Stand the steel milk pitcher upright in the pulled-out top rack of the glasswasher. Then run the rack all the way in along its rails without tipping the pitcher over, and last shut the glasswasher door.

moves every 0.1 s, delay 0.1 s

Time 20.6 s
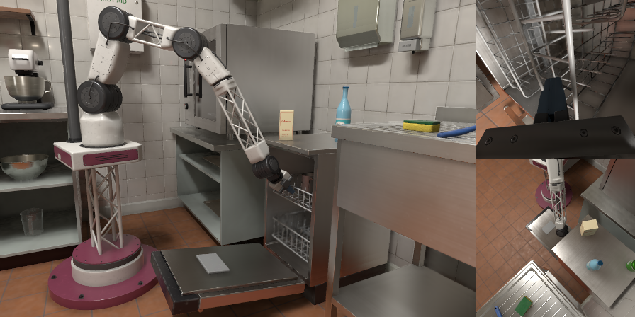C512 R565614611567567532560426529000e448449611

R503499502
R502500501
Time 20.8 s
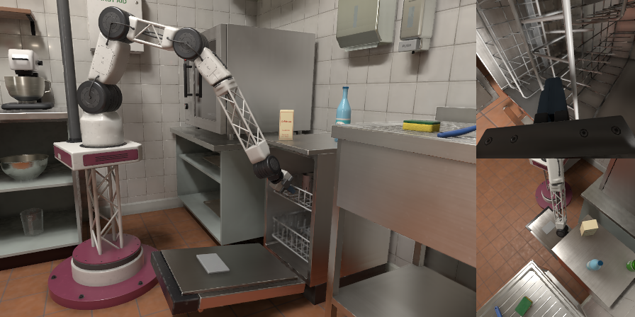C512 R565614611567567532560426529000e449449611

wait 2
R498500498
R492500496
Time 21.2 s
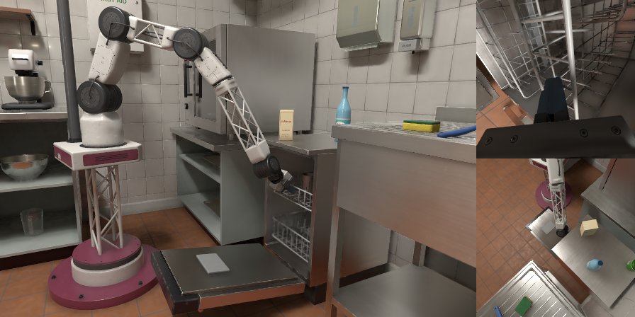C512 R565614611567567532560426529000e449449611

R480501490
R470501485500500499540
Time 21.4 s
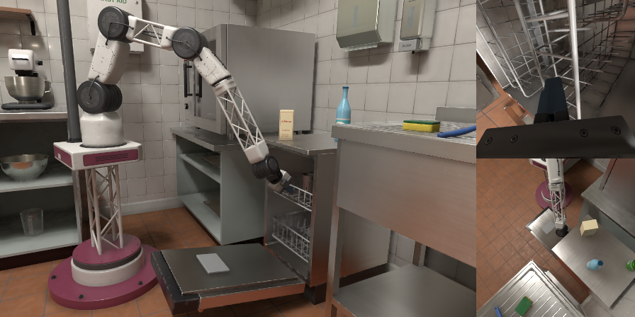C512 R563614610567567532560426529000e448449611

R460504480501500498540
R454506478501500498540
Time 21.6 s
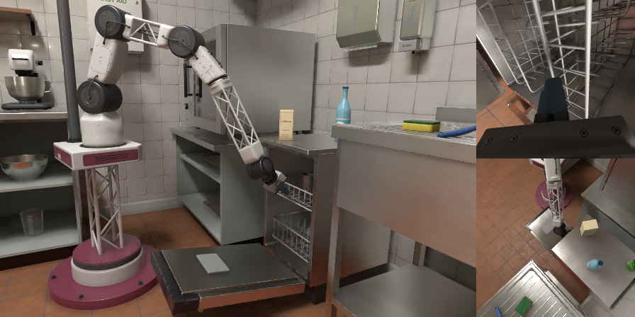C512 R556614606568566532560425529000e444447609

R452510476502500497540
R452512476502500496540e480503482
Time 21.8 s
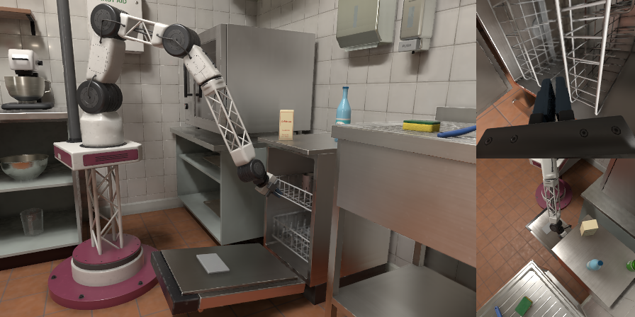C512 R546615602569565533558424528013e439447606

R452516476503500495540e489504478
R454516476503500494540e495505475
